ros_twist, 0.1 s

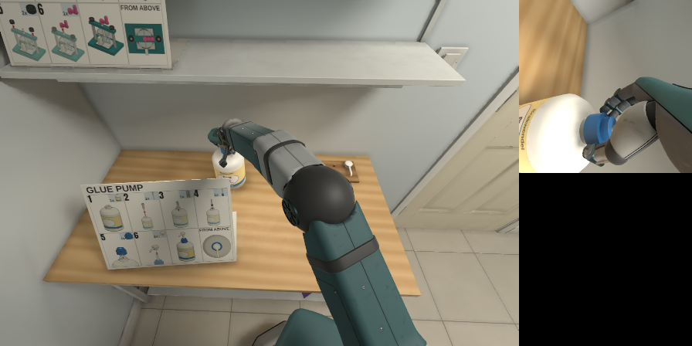R 441 662 193, 42 5 -90, 4 100 7, 52, tips 15 13 124, 21 80 126, 4 80 125. Base. Head 34 50. Camera 4 216 779, 53 36 -77, 56 -83 0

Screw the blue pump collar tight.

twist: {linear: {x: 0.000, y: 0.000, z: 0.000}, angular: {x: 0.00, y: 0.00, z: 0.00}}
gripper: {position: 0.046}
thumb: {thumb_x: 0.004, thumb_y: 0.050, thumb_z: 0.000}
index: {index_x: 0.000, index_y: -0.067, index_z: -0.010}
middle: {middle_x: 0.000, middle_y: -0.051, middle_z: 0.000}
cmd_vel: {linear: {x: 0.000, y: 0.000}, angular: {z: 0.00}}
head: {pan: 0.00, tilt: 0.00}
